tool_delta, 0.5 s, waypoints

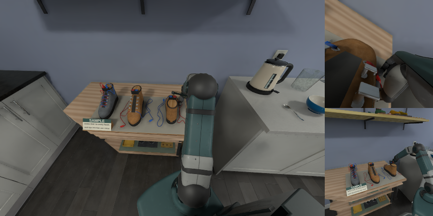R 148 626 718, -15 99 -4, 30 8 95, 9, tips 17 26 106, 18 57 108, 6 44 74. Base. Head -25 44. Camera 635, 0 69 73, 100 0 0

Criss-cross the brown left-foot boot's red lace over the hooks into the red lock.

R500499502501500500491t501510497i502490495m500500497 B500500500 E505501
